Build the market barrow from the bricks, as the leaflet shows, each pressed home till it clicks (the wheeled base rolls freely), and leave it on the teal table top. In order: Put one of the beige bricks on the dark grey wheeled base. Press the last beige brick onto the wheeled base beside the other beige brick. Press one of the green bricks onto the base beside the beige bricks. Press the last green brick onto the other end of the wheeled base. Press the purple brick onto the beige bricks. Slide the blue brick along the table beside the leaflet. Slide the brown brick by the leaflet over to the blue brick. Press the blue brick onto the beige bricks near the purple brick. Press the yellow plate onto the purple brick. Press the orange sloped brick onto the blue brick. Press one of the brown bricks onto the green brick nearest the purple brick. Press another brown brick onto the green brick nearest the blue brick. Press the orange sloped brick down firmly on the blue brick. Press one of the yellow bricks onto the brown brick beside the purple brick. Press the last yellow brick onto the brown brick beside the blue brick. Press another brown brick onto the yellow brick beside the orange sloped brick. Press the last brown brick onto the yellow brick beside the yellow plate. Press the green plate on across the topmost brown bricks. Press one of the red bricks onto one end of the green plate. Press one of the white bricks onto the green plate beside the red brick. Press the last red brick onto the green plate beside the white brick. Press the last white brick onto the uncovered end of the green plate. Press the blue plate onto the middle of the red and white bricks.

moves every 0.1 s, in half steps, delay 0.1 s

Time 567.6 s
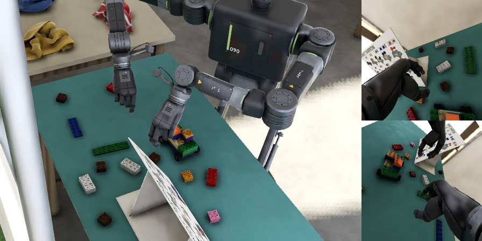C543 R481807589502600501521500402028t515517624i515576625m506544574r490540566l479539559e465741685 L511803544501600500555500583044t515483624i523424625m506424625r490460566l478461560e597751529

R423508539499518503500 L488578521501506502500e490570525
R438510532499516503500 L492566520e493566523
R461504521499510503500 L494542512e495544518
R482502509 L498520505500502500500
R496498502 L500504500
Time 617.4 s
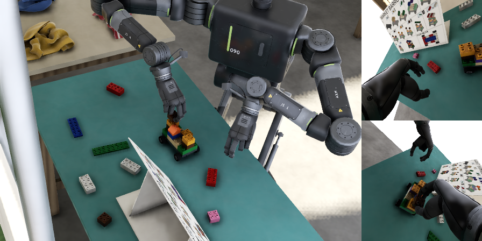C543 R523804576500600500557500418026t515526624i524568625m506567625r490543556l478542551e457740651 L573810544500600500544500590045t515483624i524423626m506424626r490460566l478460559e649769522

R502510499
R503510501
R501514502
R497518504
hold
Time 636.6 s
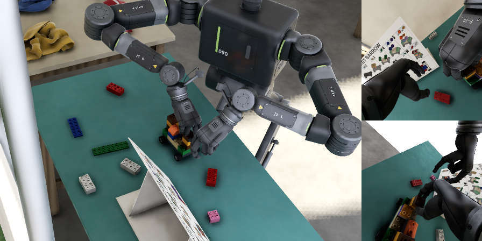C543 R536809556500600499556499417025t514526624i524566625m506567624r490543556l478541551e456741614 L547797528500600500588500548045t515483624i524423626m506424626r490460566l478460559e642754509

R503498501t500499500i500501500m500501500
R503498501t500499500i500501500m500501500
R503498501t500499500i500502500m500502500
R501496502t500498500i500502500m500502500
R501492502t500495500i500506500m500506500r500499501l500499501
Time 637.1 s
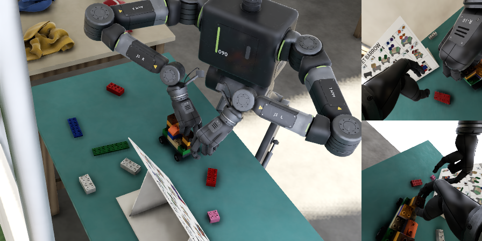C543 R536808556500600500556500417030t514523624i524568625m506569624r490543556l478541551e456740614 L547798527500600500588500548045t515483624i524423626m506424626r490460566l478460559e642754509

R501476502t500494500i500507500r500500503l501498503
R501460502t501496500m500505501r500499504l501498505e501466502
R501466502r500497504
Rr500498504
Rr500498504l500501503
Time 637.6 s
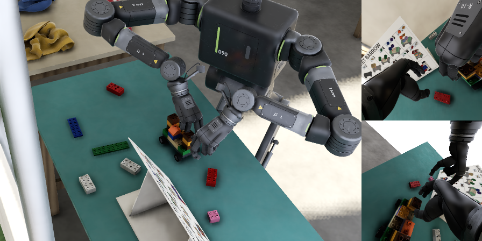C543 R536803556500600499556499417043t515518624i524576625m506576625r490541560l479539555e456736614 L547798527500600500588500548045t515483624i524423626m506424626r490460566l478460559e642754509

Rr500500502
Rr500500502l500500502
R501498502r500500502
Rr500500502l500500501
R499498503l501500501
hold
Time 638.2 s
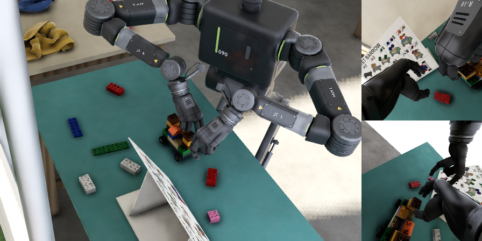C543 R536803556500600500556500417043t515518624i524576625m506576625r490540566l478540559e456735614 L547797527500600500588500548045t515483624i524423626m506424626r490460566l478460559e642754509

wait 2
Rt500499501i500502501
Rt500493501i499509502m499491497
Rt500483501i495518501m499477480
Rt500476499i493521499m500470462
Rt500478498i494519497m501479458
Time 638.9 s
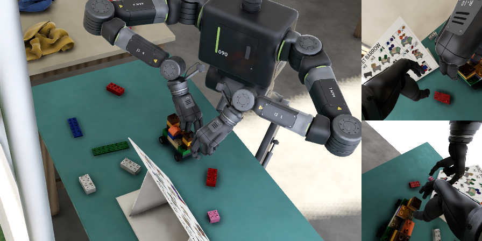C543 R536803556500600500556500417050t515510625i522586627m505564618r490540566l479539559e456735615 L547797527500600500588500548045t515483624i524423626m506424626r490460566l478460559e642754509

Ri496511497m501492475
Rm501498490
Rm500500495
hold
hold
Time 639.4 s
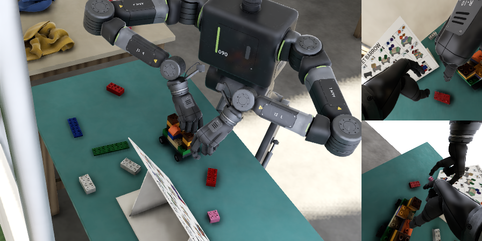C543 R536803556500600500556500417071t515488623i515605624m506543577r490540566l479539559e456735615 L547797527500600500588500548045t515483624i524423626m506424626r490460566l478460559e642754509

hold
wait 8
R473508504500502500500t500507501i500491502 L509508505500516500500
R443518505500506500500t500512501i500485502 L519520507500532500500
R410530507500508500500t500514500i500483495 L529530510500548500500
R397534507500510500500t500512495i500487490 L532534511500554500500
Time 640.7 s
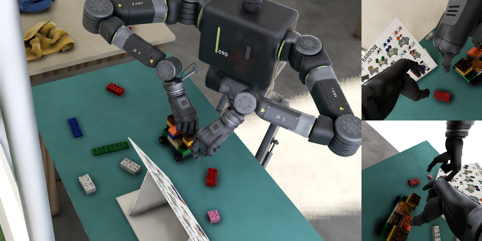C543 R531805556500600500555500416060t515495624i515596625m506543575r490540566l479539559e454736619 L548800528501600500592499538045t515483624i524423626m506424626r490460566l478460559e645755510

R388538507500512500500t500511489i501489483e480504583 L532538511500556500500
R388538507500512500500t501512484i500495491 L528534509501554502500
R388536507500510500500t500505491i500497494 L525528506501544502500
R388538507501510502500t500505493i500498498 L520522506500534500500
R390538506501512502500t499503500i500496499m500500499r500501499 L512512506500520500500
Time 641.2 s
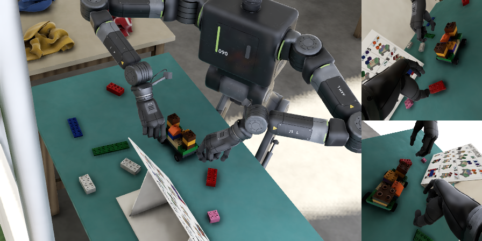C543 R504814558501600500547500412032t516514610i516579610m506543575r490540566l479539559e449738638 L556808530500600500600500495045t515483624i524423626m506424626r490460566l478460559e656755513

R388538507500512500500t500501498i500499499r500501500
R394536506500510500500t500504498i500497498e499506529
R402532505498510501500t501500498i500501499
R421524502499508503500m500500501
R438520505501506502500
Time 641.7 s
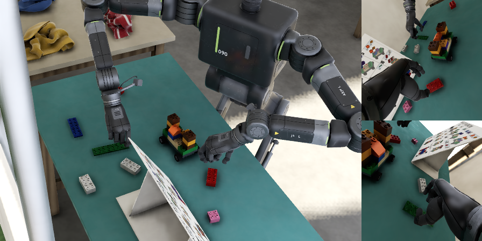C543 R477823559501600500539500408026t516518607i516575607m506543574r490541566l479539559e449741648 L557810530500600500599500486045t515483624i524423626m506424626r490460566l478460559e657755514

R464510504
hold
hold
R503498501
hold
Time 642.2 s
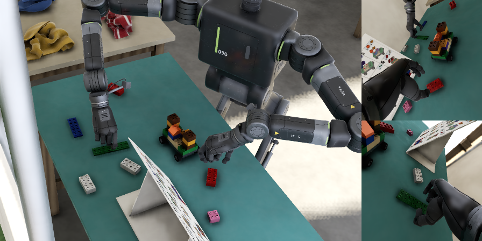C543 R468826559500600500536500407028t516517607i516577607m506543575r490541566l479539559e449742649 L557810530500600500599500486045t515483624i524423626m506424626r490460566l478460559e657755514

hold
R503514501
R503530501
R503542501
R500540500
R500532500
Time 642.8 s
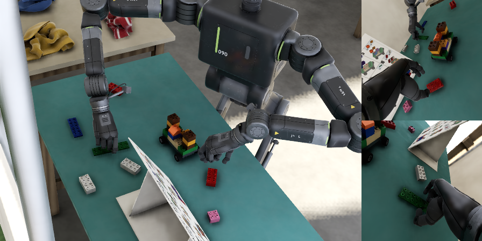C543 R469833559500600500536500407028t516517607i516577607m506543575r490541566l479539559e449745648 L557810530500600500599500486045t515483624i524423626m506424626r490460566l478460559e657755514

R503522501t500502500i500497501
R503510501t500505500i500495501
R501504502
Rt501504500i501495500
Ri501495500
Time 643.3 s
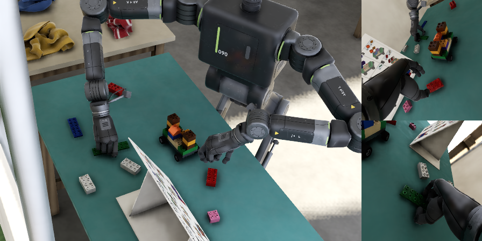C543 R469836559500600500536500407022t516521607i517573608m506543575r490541566l479539559e449747646 L557810530500600500599500486045t515483624i524423626m506424626r490460566l478460559e657755514

R500502504t500502500i500495500
Ri500495501
Rt500503500i500496501
Rt500501500i500500501
Rt500502499i500498499m500500499r500500499
Rt500504498i501496498m500500497r500500497l500500498
Rt500506498i501494498
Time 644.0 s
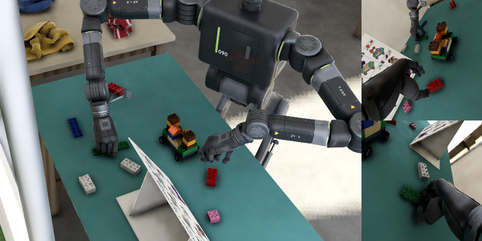C543 R469837559500600500536500407017t517524607i517567608m506543574r490540566l479539559e449747646 L557810530500600500599500486045t515483624i524423626m506424626r490460566l478460559e657755514

Ri501494498m500500497r500500497l501500497
R502492504t500506498i501492498m500500497r500500497
R501484502m500500497l501500498e499486503
R501476502m500500497r500500497l500500498
R501472502
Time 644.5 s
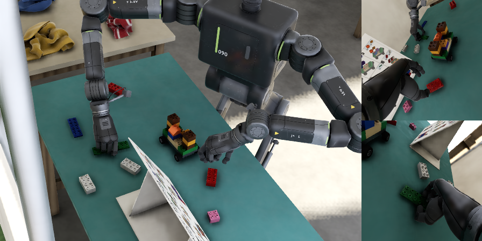C543 R469836559500600500536500407015t517525607i517567608m506543569r490540561l479540556e449746646 L557810530500600500599500486045t515483624i524423626m506424626r490460566l478460559e657755514

R504464503500502500500m500500497r500501497l500500498
R507450501500504500500
R526436503500514500500m500500497r500501498l500501498
R545428505500526500500e501480526
R564436509500538500500e502498523
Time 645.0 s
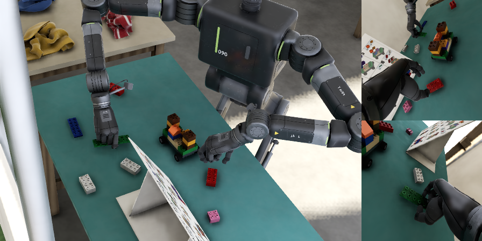C543 R470825560500600500532500405015t517525607i517567608m506544565r490541558l479540553e449741650 L557810530500600500599500486045t515483624i524423626m506424626r490460566l478460559e657755514

R571448510500546500500m500501498r499501499l500501499e501510515
R578458509500550500500
R586460508500556500500
R595462508500562500500
R600464510500564500500
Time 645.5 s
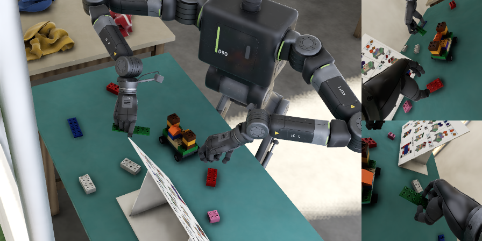C543 R488813562500600501494501400016t517525607i517567608m506545563r490542556l478541551e449743650 L557810531500600500599500486045t515483624i524423626m506424626r490460566l478460559e657755514

R603468511500566500500
R603470511500566500500e535518332
R603470511500564500500e560512316
R596472511502560499500e581494322
R587474511503556501500e593480338
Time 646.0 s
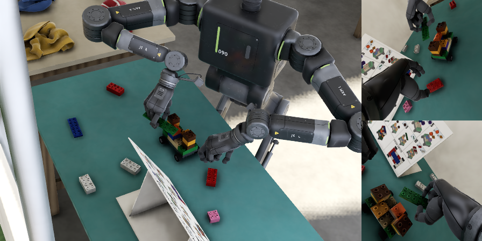C543 R513805564500600499442500418016t517525607i517567608m506545562r490542556l478541551e455747616 L557810530500600500599500486045t515483624i524423626m506424626r490460566l478460559e657755514

R571478510503546501500e589472375
R553482508501534502500e576474413
R530490508503520501500e544484452
Re520494482
hold
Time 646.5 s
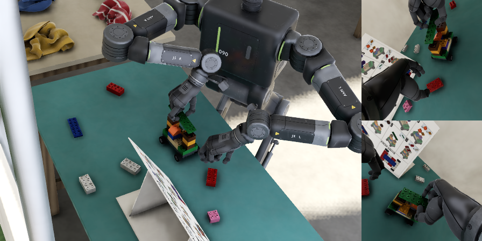C543 R529800566500600499418499443016t517525607i517567608m506545562r490542556l478541551e473742589 L557810530500600500599500486045t515483624i524423626m506424626r490460566l478460559e657755514

hold
hold
hold
R499504503492500497500e495488503
R497508504481500493500e492474506
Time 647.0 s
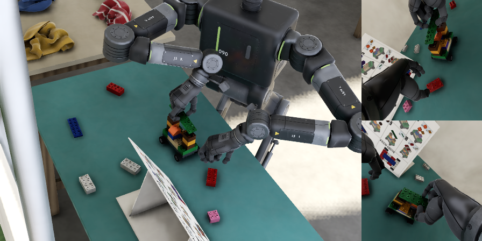C543 R529800566500600500417500444016t517525607i517567608m506545562r490542556l478541551e474742588 L557810530500600500599500486045t515483624i524423626m506424626r490460566l478460559e657755514

R498510505476498492500e495470507
R500510504478498491500e498476505
R498512501480500492500e500490504
R498510501487500495500
R498512501
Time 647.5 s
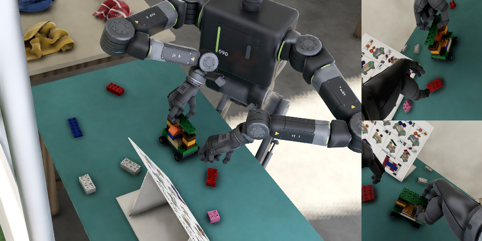C543 R529803566506598482417495444016t517525607i517567608m506545562r490542556l478541551e473737590 L557810530500600500599500486045t515483624i524423626m506424626r490460566l478460559e657755514

R499520503
R499520503
R499512503
R501506502
R501504502
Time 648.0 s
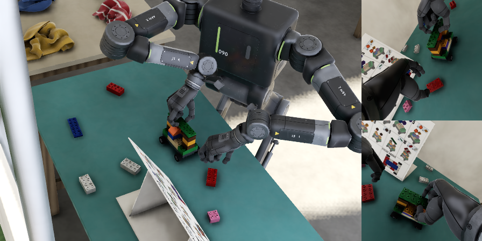C543 R529807565507598481418495444016t517525607i517567608m506545562r490542556l478541551e473740589 L557810530500600500599500486045t515483624i524423626m506424626r490460566l478460559e657755514

R499502503500494500500
R499500503499490503500
R499500503500504500500
R499500503501518497500
R501500502501512497500
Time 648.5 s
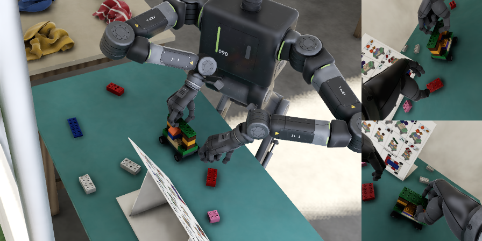C543 R529808566507598481418495444016t517525607i517567608m506545562r490542556l478541551e473740589 L557810530500600500599500486045t515483624i524423626m506424626r490460566l478460559e657755514

R501500502500498500500
R499500503498492501500
hold
hold
Ri501491496r500501499
